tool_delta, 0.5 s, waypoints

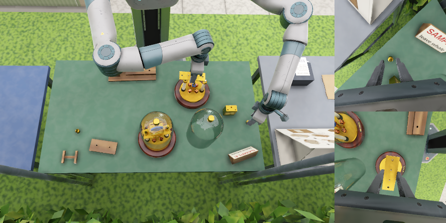R 147 985 529, -1 100 1, 6 -1 100, 42. L 459 1133 367, 0 100 0, -55 0 -84, 39. Base. Camera 1189, 3 94 34, 100 -3 0

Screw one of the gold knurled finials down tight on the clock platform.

R475508527500499500490 L500501500 B500500500
